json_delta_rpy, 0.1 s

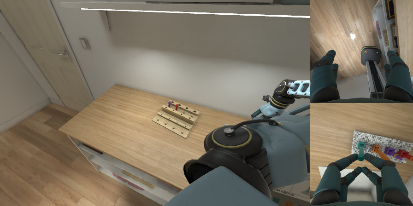R -7 -722 144, 0 0 -100, -83 -55 0, 10, tips 18 -14 131, 19 13 131, -19 8 131, -19 -5 131. L 509 213 341, 0 0 -100, 0 -100 0, 112, tips 19 66 131, 19 -66 131, -19 -66 131, -19 66 131. Base. Head -46 41. Camera 110 -62 635, 52 -54 -66, -72 -70 0

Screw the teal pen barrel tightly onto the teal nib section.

{"right": {"position": {"x": 3.0, "y": 0.6, "z": -0.3}, "rotation": {"roll": 0.0, "pitch": 0.0, "yaw": -10.6}, "grip": 0.00, "index": {"index_x": 0.0, "index_y": -1.3, "index_z": -0.6}, "middle": {"middle_x": 0.0, "middle_y": -1.1, "middle_z": -0.8}}}
